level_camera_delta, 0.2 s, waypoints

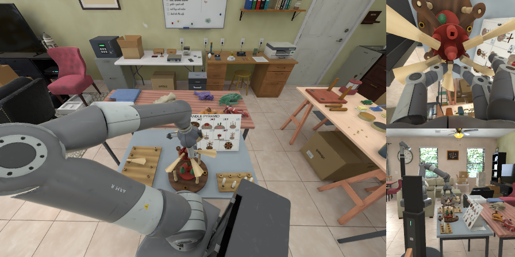R 8 591 442, 23 97 8, 8 -10 99, 5, tips 0 -17 175, 30 94 176, 0 11 178, -30 95 176. Base. Head -61 44. Camera 863, 0 70 72, 100 0 0

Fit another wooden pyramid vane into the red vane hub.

R499498500499499499501t500499500i500500500m500502500r500500500 B500500500
